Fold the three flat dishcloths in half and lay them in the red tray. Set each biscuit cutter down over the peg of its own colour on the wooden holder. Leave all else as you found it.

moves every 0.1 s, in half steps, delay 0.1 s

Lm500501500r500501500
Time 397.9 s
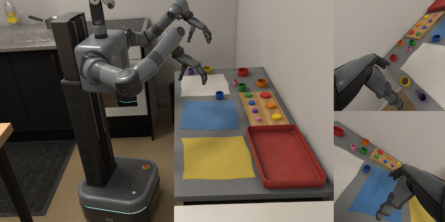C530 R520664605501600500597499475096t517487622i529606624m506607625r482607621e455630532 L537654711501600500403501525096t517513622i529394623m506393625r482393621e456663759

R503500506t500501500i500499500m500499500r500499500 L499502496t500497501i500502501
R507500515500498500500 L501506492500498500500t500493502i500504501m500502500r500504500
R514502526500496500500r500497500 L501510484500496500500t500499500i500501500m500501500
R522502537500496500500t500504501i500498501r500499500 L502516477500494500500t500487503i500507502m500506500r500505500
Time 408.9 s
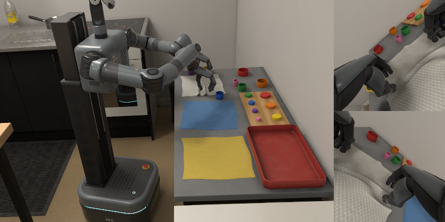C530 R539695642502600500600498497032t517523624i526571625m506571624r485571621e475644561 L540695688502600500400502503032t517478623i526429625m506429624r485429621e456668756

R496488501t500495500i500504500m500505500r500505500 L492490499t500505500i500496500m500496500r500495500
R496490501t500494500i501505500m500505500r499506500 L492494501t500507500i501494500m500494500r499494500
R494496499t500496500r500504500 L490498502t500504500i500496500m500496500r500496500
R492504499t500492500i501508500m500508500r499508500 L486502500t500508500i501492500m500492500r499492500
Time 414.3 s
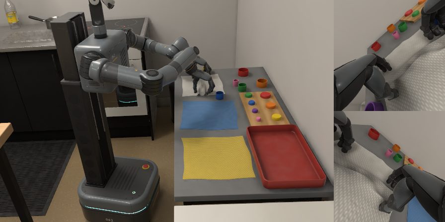C530 R537700642502600500600498497055t516503623i526576624m506573625r486562621e475646561 L536700688502600500400502503062t516491624i527417625m506408624r486439621e452670757

Rt503541494i498481496m500490497r499507500 Lm500501500r500506500
R504508497t504546490i498479494m500488496r500501500 Lt500494500r500506500
R508508497500500498500t504540488i499482495m500487497r501494500 Lm500501500r501506500
Rt503522491i499486496m500487498r501489500 Lt500494500r501506500
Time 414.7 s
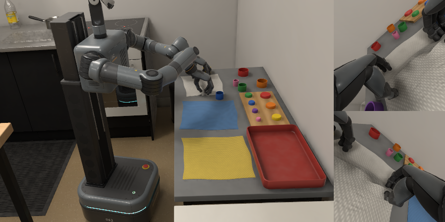C530 R537701642502600500600498497002t518541618i525557620m506561621r486568621e475646561 L536700688502600500400502503060t516489624i527417625m506409624r487446621e452670757

R502504500t502515494i499486497m500489499r501489500 Lr501506500
Rt502517493i499484495m500488498r501490500
Rt503520491i499483494m500488497r501492500 Lt501494500
R500510500t503522490i498482493m500487496r501493500 L502508500
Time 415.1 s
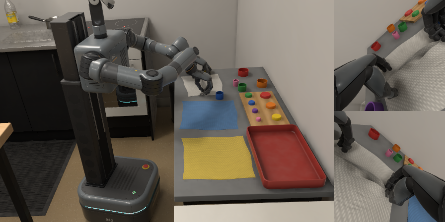C530 R538700642503600500600497497000t518540619i524554622m506555624r487554621e475646561 L536700688501600500400501503060t516488624i527416625m506408624r487452621e452670757

Rt503523489i498481492m500486495r501494499
Rt503525488i498480492m500486495r500495499 Lt501493500
Rt504526487i498479491m500485494
Rt504527487r500498500
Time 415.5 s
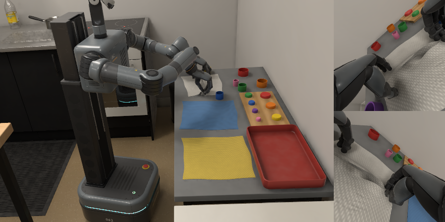C530 R538700642503600500600497497000t518538620i524553624m506552625r487548621e475646561 L536700688501600500400501503059t516488624i527416625m506408624r487452621e452670757

Rt504528486i498479490m500485493 Lt501491499i500504500m500503500r498481502
R496512499t504529486i498478490m500485493 Lt502475496i499513499m500508500r497466500
R496510499t504530485 L502506500t504461489i498522497m500513499r497470499
R496508501i498477490m500484493 L500504500t504460487i498525496m500514499r499484498
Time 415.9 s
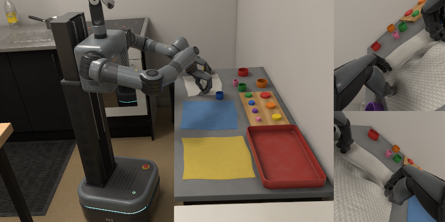C530 R538699642503600500600497497000t517538621i524551624m506551625r487548621e475646561 L537700688502600500400502503033t518468621i526424624m506413624r485425622e452670757

Rt505532484i498477489m500484492 Lt503473489i498522495m500515498r500501499
R494508499i498477489 Lt501486494i499514496m500514498r501508500
R494506499t505534483i498476489 Lt501489496i499514496m500512499r501509500
Ri498476488 L500504500t501488495i499516495m500508499r501508500
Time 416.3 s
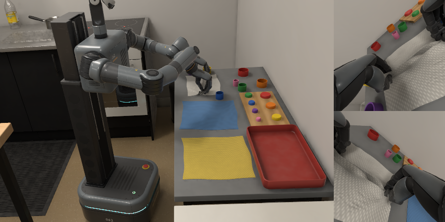C530 R538699642503600500600497496000t517537622i524550625m506549625r487548621e475645561 L536700688502600500400502503000t519449615i525436623m506430622r485429621e452670757

R496506499t505535482 Lt502487494i499518494m500506499r501506500
Lt502486493i498519494m500506499r500505500
L500504500t502485493i498520493m500506499r500504500
R498506500i498476487 Lm500506499r500503500
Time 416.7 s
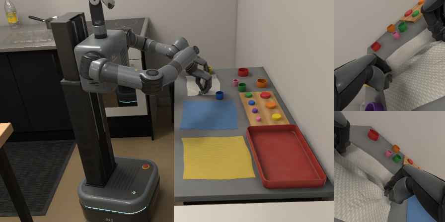C530 R538699642503600500600497497000t517538622i524550625m506549626r487548621e475645561 L536700688502600500400502503000t519449616i525436624m506433623r486435621e452670757

Lt502484491i498521492m500506498r500503500
L500504500t502483491i498522492
Lm500507498r500502500
R496504499 Li498523492
Lt502483490r500501500
L500504500t502482490i498524491r500501500
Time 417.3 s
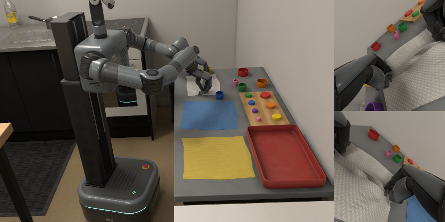C530 R538699642503600500600497497000t517538622i524550625m506549626r487548621e475645561 L536700688502600500400502503000t519448617i525435625m506434623r486438621e452670757

R500506500 Lm500507498r500501500
L500502500r500501500
R498504500 Lt502481489i498525490m500507497r500501500
L502504500r500501500
Lr500501500
hold
Lm500506498
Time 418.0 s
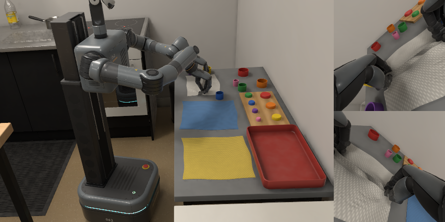C530 R538699642503600500600497497000t517538622i524550625m506549626r487548621e475645561 L536700688501600500400501503000t519448617i525435625m506436623r486440621e452670757

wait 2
R500502500 L500500502
R500500500 L500496500
R498494498 L502492500
R498490498 L502488500
R500486500 L500484500t502480489m500506498r500501500
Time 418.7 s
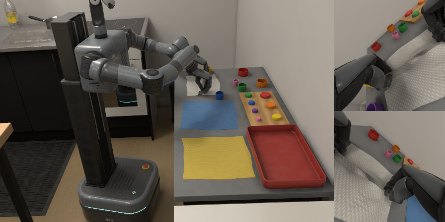C530 R538698642502600500600498497000t517538622i524550625m506549625r487548621e475644561 L536699688501600500400501503000t519448617i525435625m506436623r486440621e453669757

R500484500 L500482500i498526490
R500480500 L500482500
R500478500 L500480500m500507497
R500476500500500502500 L500476500t503480488i498527489m500508497r500501500
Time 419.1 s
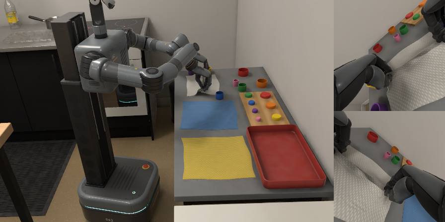C530 R538693642502600500600498497000t517538622i524550625m506549625r487548621e475642561 L536694688501600500400501503000t519447618i525435626m506436623r486441621e454668757

R498476500 L500474500
R500474500 L500470500
R500470500 L500468500
R500466500 L500468500i498528489
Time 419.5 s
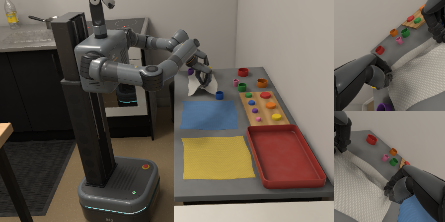C530 R537687643501600500600499497000t517538622i524550625m506549625r487548621e475640561 L536688688501600500400501503000t519448618i525435626m506437623r486442621e456667757

R500466500 L500464500500500502500
R500464498 L500462500
R500462498 L500460502
R500462500498500502500 L500460500t503479487
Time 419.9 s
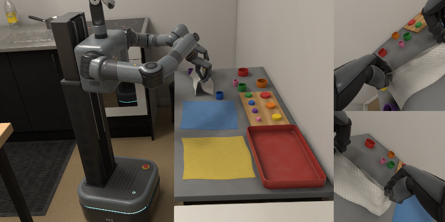C530 R537680642501600500600499497000t517538622i524550625m506549625r487548621e476636561 L536680688500600500400500503000t519448618i525435626m506437623r486442621e459665757

R500460500 L500460500
R500462500e502492502 L502460502
R502462500e500490502 L502460500e510492500
R500462500 L500460500e516482499
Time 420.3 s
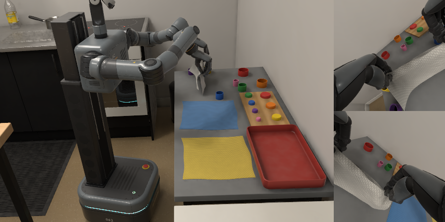C530 R537672643500600500600500497000t517538622i524550625m506549625r487548621e476633561 L537672688500600500400500503000t519448618i525435626m506437623r486442621e462662756

R500460500 L500460500e518480501
R500462500 L500462502500500502500
R500466498500500502500 L500464500
R500472498 L500470500
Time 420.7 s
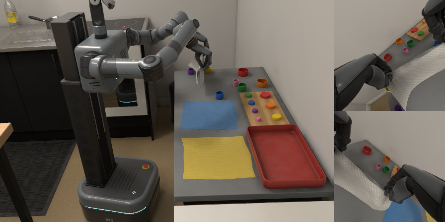C530 R537664643500600500600500497000t517538622i524550625m506549625r487548621e476630562 L537664688500600500400500503000t519448618i525435626m506437623r486442621e466659755

R500478498 L500476500
R500484500 L500482500
R500488500 L500488500
L500494502
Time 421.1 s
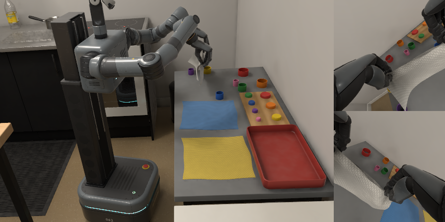C530 R537660642500600500600500497000t517538622i524550625m506549625r487548621e476628563 L537659688500600500400500503000t519448618i525435626m506437623r486442621e468657755

hold
L500500500
R500500500
hold
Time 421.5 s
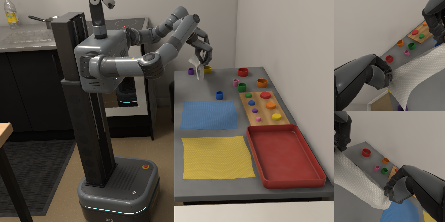C530 R537660642500600500600500497000t517538622i524550625m506549625r487548621e476628563 L537659688500600500400500503000t519448618i525435626m506437623r486442621e468657755

hold
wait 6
B500500499
B500500495
B501500487
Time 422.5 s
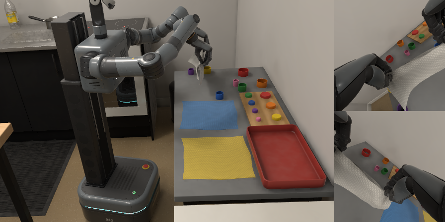C530 R537660642500600500600500497000t517538622i524550625m506549625r487548621e476628562 L537659688500600500400500503000t519448618i525435626m506437623r486442621e468657755

B502500478
B502500469
R501500496 L501500496 B502500462
R499500496 B503500455
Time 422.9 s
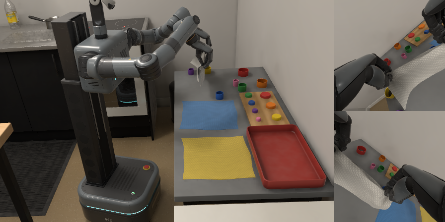C530 R538660630499600500599500488000t517538622i524550625m506548625r487548621e469628556 L541659676500600500401499512000t519448618i525435626m506437623r486442621e478657748

B504500449
B504500444
R500500498 L502500498500502500500 B504500438
L500498498 B504500432
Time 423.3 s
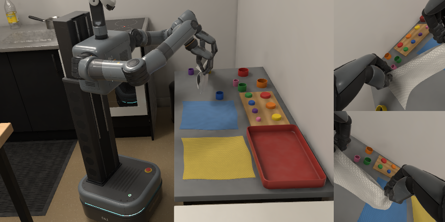C530 R535660610499600500597500474000t517539622i524550625m506548625r487548621e455628545 L545659655500600500403499526000t519448618i525435626m506437623r486442621e496657733

L498498498 B505500427
B505500423
R500500498 B505500420
R498500498 B506499417
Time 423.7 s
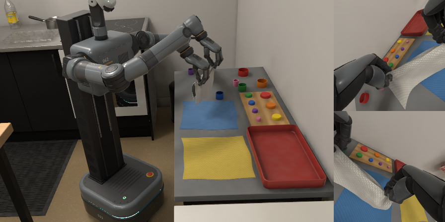C530 R525660577499600500587501451000t517539622i524550625m506548625r487548621e433628534 L545659618500600500413499550000t519448618i525435626m506437623r486442621e515657709

B506499416
B506499415
B505499415
B505499416
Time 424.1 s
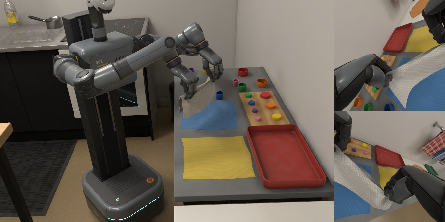C530 R506660547500600500572501431000t517539622i524550625m506548625r487548621e406628529 L536659581500600501428499570000t520448618i525435626m506437623r486442621e530657677

B506499419
B506499421
B505499424
B504499428
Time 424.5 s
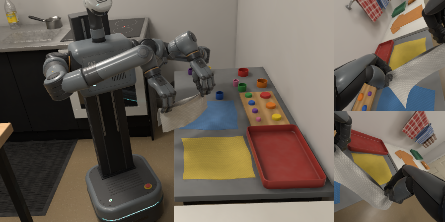C530 R484660526500600500556501417000t517539622i524550625m506548625r487548621e381628529 L521659553500600501445499583000t520448618i525435626m506437623r486442621e536657644

B504499433
R500498502 B504500438
B504500444
B504500451
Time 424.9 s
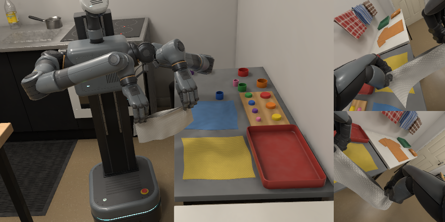C530 R461660511500600500539500408000t517539622i524550625m506548625r487548621e361628535 L503659531500600501462500593000t520448618i525435626m506437623r486442621e535657618

B503500457
B502500464
L503498504 B502500472
R502500502 B501500480
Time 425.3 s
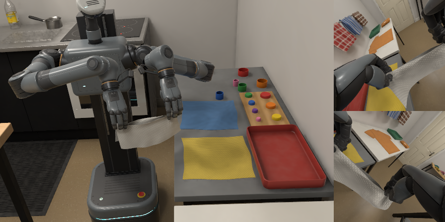C530 R445660504500600500527500404000t517539622i524550625m506548625r487548621e350628539 L489659519500600501474499596000t520448618i525435626m506437623r486442621e532657603

B501500488
R502500502 L502502502
L502500502
hold
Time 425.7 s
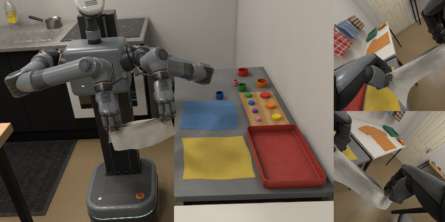C530 R442660503500600500524500403000t517539622i524550625m506548625r487548621e348628540 L486659516500600500477500597000t520448618i525435626m506437623r486442621e531657600

L500500500500498500500
L500500500
hold
hold
